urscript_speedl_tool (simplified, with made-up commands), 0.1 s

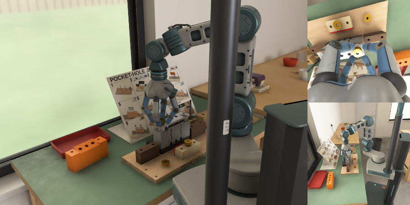R 7 468 994, 0 100 0, -96 0 27, 37, tips 0 -28 158, 27 0 157, 0 28 157, -27 0 157. Base. Camera 609, -1 37 93, 100 4 0

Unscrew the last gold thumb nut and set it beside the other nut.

speedl(in_tool([0.000, 0.000, 0.000, 0.00, 0.00, 2.18]), a=5)
rq_move(196)
set_thumb([0.000, 0.000, 0.000])
set_index([0.000, 0.000, 0.000])
set_middle([0.000, 0.000, 0.000])
set_ring([0.000, 0.000, 0.000])
set_base([0.000, 0.000, 0.00])
